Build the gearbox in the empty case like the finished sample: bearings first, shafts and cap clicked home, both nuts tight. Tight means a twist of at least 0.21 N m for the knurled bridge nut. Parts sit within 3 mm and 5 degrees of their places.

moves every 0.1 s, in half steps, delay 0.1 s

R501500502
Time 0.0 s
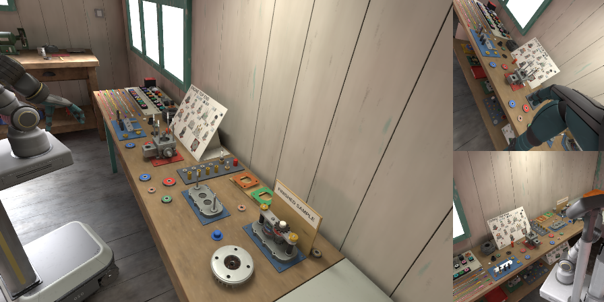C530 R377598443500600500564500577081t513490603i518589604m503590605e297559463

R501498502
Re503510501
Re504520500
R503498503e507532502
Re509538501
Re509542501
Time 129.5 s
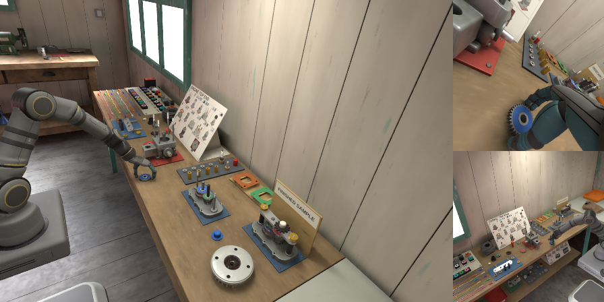C530 R424677484500600500600500502058t512504605i520574606m505574605e366578431

Rt500502500m500497500
Rt500505500i499498500m500495500
hold
Rt500504500i500498500m500495500
Rt500504500i500498500m500495500
Rt500504500i500497500m501495500
Rt500504500m501500500
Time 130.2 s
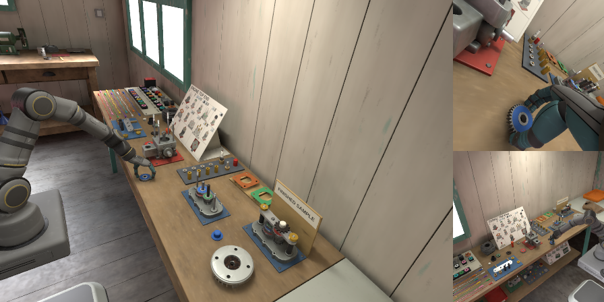C530 R424676484500600500600500502048t513509605i520572606m505568605e366578431

Rt500499500i500498500
Ri500497500
hold
Ri500496500
Ri500495500
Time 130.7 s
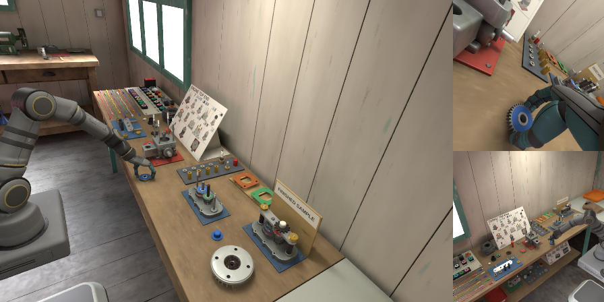C530 R424676484500600500600500502046t513509605i520568606m506568606e366578431

Rt500501500i500500499m500499500
Rt500506499i500499499m499497499
Rt501510499i500497499m499495499
Rt501512499i500495500m500495499
R502498499t501510499m500495499
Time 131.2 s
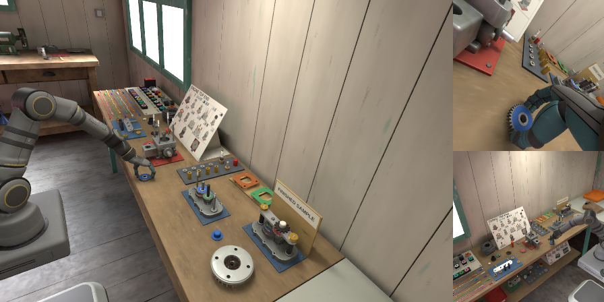C530 R424677484500600500600500502043t513511604i520567605m505567605e366578431

R502486499t500511499i499493500m500493499
R504470499
R520444490500494500500i499494499
R539426479500486500500m500494499
R566422465498480501500
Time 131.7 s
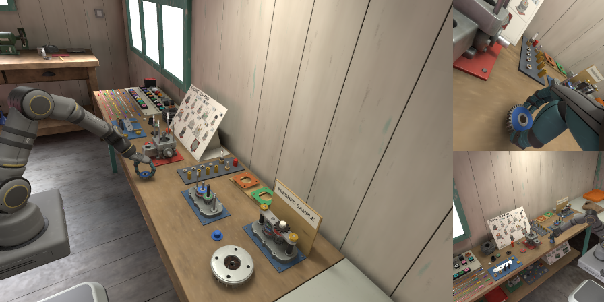C530 R426671484500600500600500504042t512511604i520566606m505566605e366576429

R586430455500478500500
R601442450500478500500
R609452444500478500500
R611460442500478500500
R612462441500478500500
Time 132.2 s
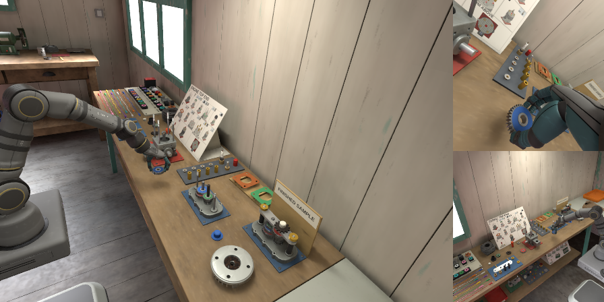C530 R445658474500600500598500520042t512511604i520566605m505566605e371572418

R612464441500478500500
R612464441500478500500
R612464441500476500500
R612464441500476500500
R612464441499476498500
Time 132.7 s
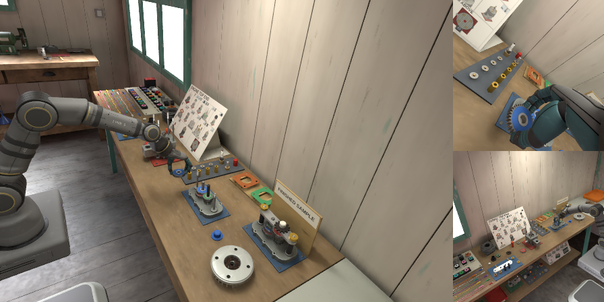C530 R468650461499600500594501535042t512511604i520566605m505566605e382574411

R611468442499478498500
R609476442499478498500
R603486444500480500500
R584502456500486500500
R556514468
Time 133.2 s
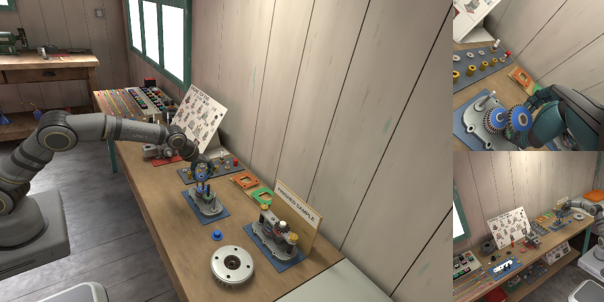C530 R491645449499600499587501550042t512511604i520566605m505566605e398583403

R529514485
hold
R504500499
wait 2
R498500501502500499500
R498502501504500499500
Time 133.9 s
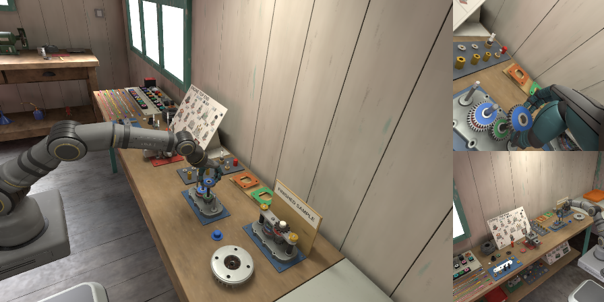C530 R497647446499600499586501551042t512511604i520566605m505566605e404589401

R500506500
R500510500
R499524498
R499536498
R500550500
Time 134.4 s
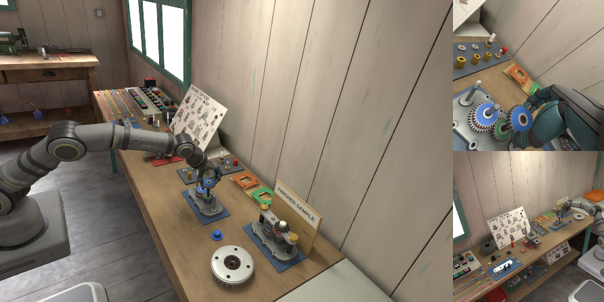C530 R497649446500600501586499551042t512511604i520566605m505566605e404589401

R500556500
R500552500
R500540500
R500522500
hold
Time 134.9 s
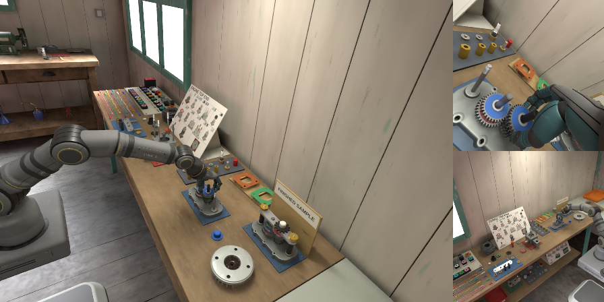C530 R497660446500600501586499551042t512511604i520566605m505566605e406592401

hold
hold
Rt501509499i499496500m500496499
R500496500t500503500i500499500m500498500
R500490500t500499500i500501500m500501500
R500482500t500499500i500501500m500501500
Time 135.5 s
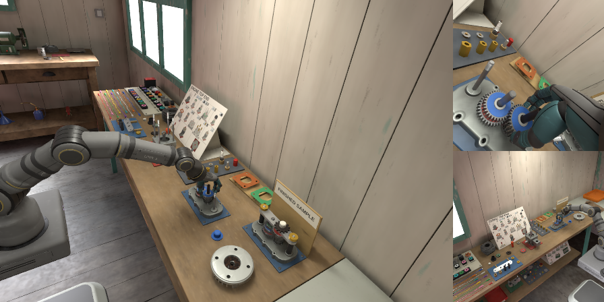C530 R497662446500600501586499551043t512511604i520566605m505566605e406592401

R499468498t500498500i500502500m500502500
R499456498t500495500i500505500m500506500
R499438498t500494500i500507500m500508500
R494426502500498500500
R471424513500496500500
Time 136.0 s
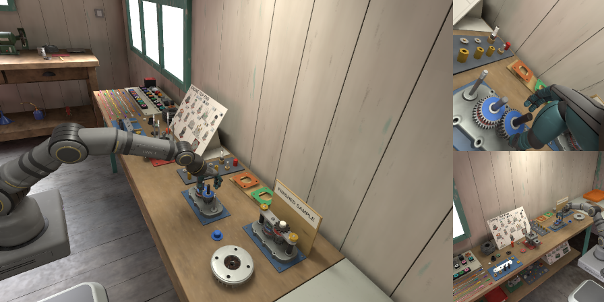C530 R496653446500600501586499551055t512505605i520572606m505573606e404589401

R440432527500492500500
R407448543500490500500
R388464555500488500500
R381478564500488500500
R378486567500488500500
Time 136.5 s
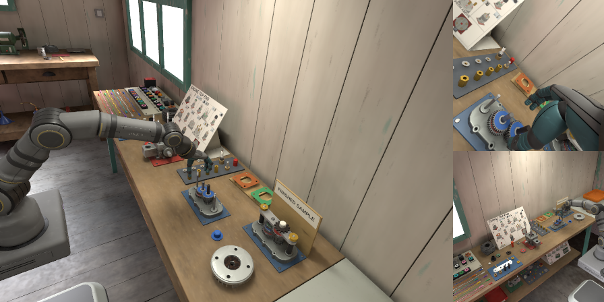C530 R483641452501600501583499556058t512504605i520574605m505575605e394579401

R381490570499488503500
R382492572499488503500
R386492577499488503500
R386492579500488500500
R388490584500488500500
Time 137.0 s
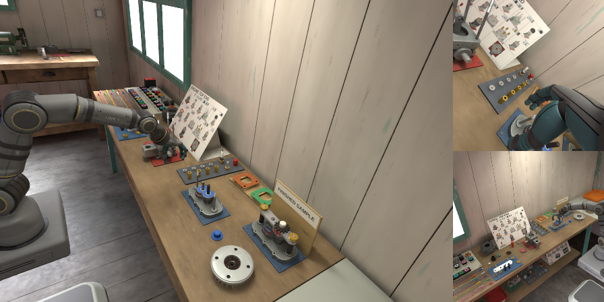C530 R458639468500600501578499563058t512504605i520574605m505575605e379570403

R391490586500488500500
R395490590501488502500
R398490594501488502500
R402492598501488502500
R406492601500488500500
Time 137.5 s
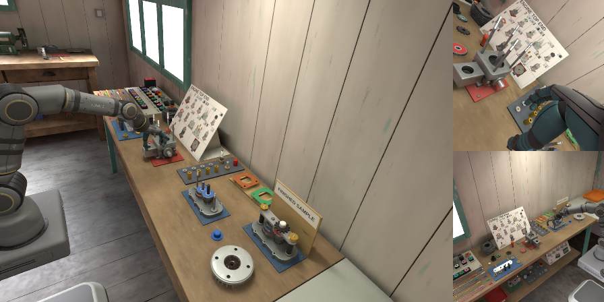C530 R435637487500600501572499569058t512504605i520574605m505575605e371568407

R409492605500488500500
R411490606500488500500
R417490608500488500500
R420492611500488500500
R421494613500488500500e512542572
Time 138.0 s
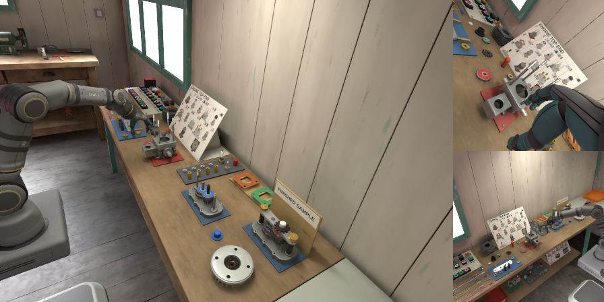C530 R414635512500600500565500576058t512504605i520574605m505575605e372573420

R423498614500488500500
R426510611502488499500
R435522606502490499500
R451536580
R470542552
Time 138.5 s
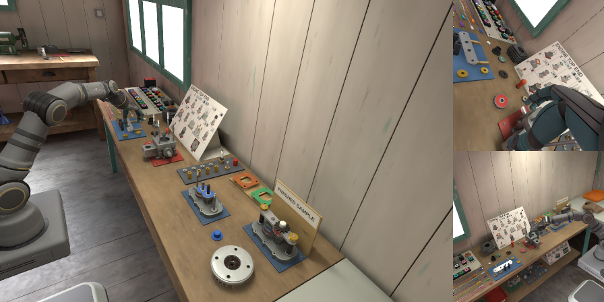C530 R398637536501600500558500581058t512504605i520574605m505575605e372585437

R487532522
R496516508
hold
hold
hold
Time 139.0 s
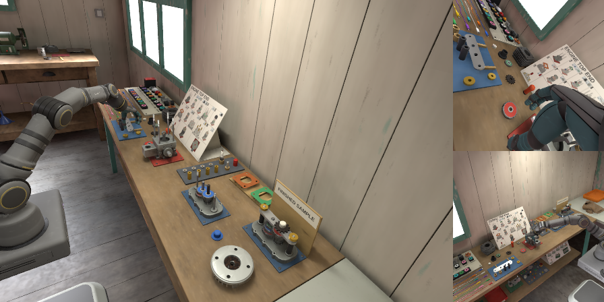C530 R395642541501600500558499582058t512504605i520574605m505575605e372588440

hold
hold
R503498497
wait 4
B504505500
B510514499
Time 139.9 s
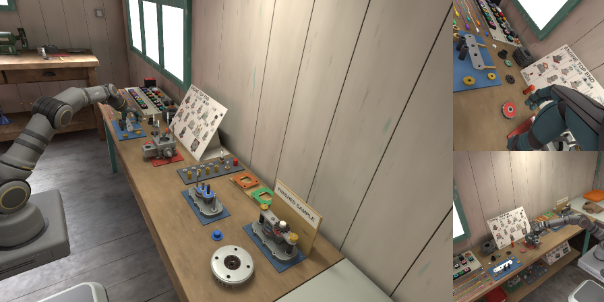C530 R396642541501600500558499581058t512504605i520574605m505575605e372588441

B518526499
B525536498
B531544498
B536549498
B539553498
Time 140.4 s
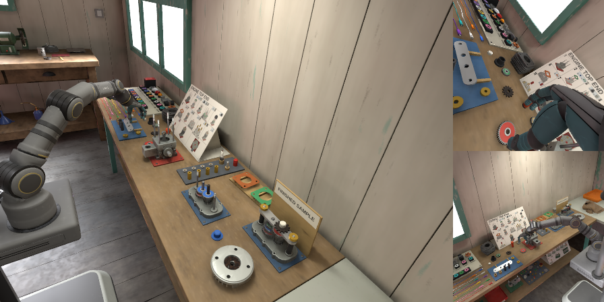C530 R397642561501600500558499581058t512504605i520574605m505575605e373588457

B540555497
B539555497
B537552497
B534547498
B529541498
